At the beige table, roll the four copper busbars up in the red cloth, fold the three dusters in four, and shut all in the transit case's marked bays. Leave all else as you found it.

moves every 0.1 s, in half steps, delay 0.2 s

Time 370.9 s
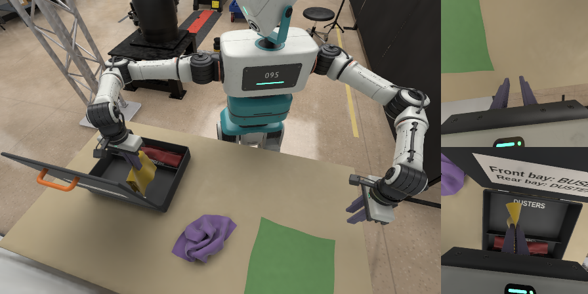C552 R415656346500600500404500527003e398601418 L606676306499600500527501596028e643607373

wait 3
R499502502
R497506501
R492512502
R489518502
R485522505
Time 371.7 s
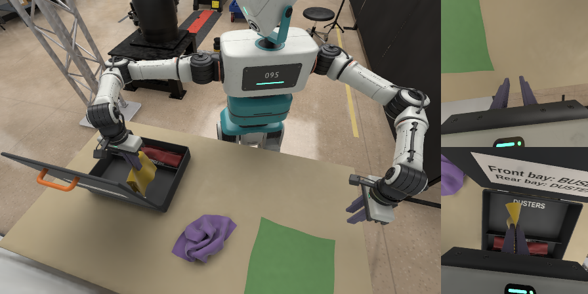C552 R414657346500600500404500527003e398601418 L606676306499600500527501596028e643607373

R482526505
R480526506
R477524506
R477522506498500499500
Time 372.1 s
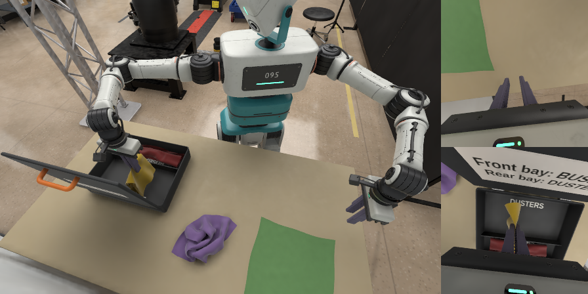C552 R411663347500600500404500527003e398600420 L606676306499600500527501596028e643607373

R474520507e499506516
R474520507498500496500e498506513
R472518506499500494500e498502513
R471516507499502494500e500500514
